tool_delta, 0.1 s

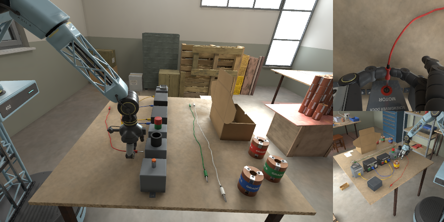R -141 543 595, -1 100 10, 1 -10 100, 5, tips 0 -17 157, 30 96 176, 0 12 159, -30 95 176. Base. Camera 1360, 2 46 89, 100 -4 0

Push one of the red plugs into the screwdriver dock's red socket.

R495500500500500500495t500519488i500500500m500471479r500500500 B500500500
